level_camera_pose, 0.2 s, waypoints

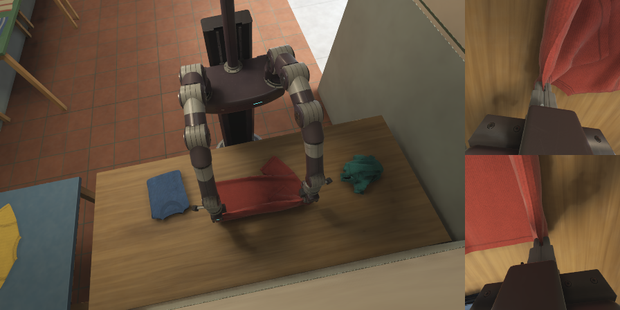R -154 1198 255, 3 100 -8, 19 -9 -98, 4. L 269 1195 330, 2 100 -9, -19 9 98, 4. Base. Camera 2073, -7 90 44, 100 7 0
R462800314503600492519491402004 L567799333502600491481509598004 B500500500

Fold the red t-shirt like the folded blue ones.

R464811303503599487519487403004 L569810322503599487481513597003
